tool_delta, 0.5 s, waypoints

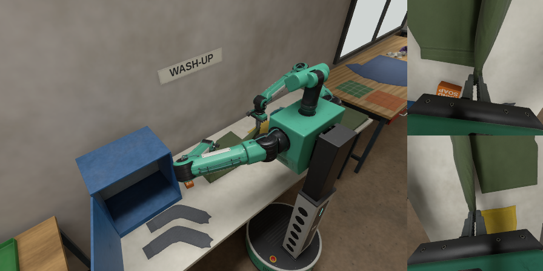R 302 1071 1300, 0 100 -1, -59 0 80, 4. L -58 1190 1038, 0 100 -1, 58 -1 -81, 8. Base. Camera 1326, -5 65 75, 100 8 0

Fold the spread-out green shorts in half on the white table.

R500569519503500500497 L500457508494500500496 B500500500
